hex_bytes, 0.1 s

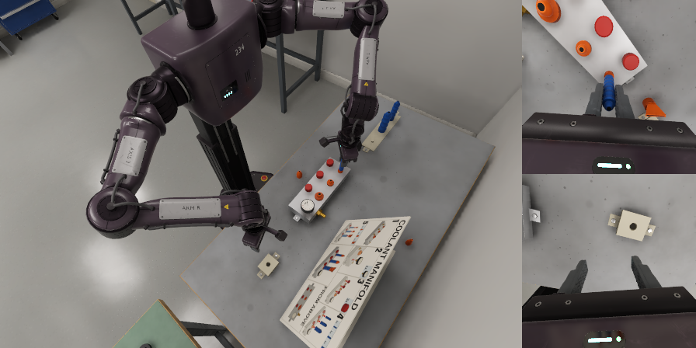R -107 876 276, 0 100 0, -38 0 -92, 68. L 208 875 562, 0 100 0, -5 0 100, 17. Base. Camera 1848, -10 85 51, 99 12 0

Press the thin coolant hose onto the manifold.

80080080080080080062A80980082C800800800EE7800800800
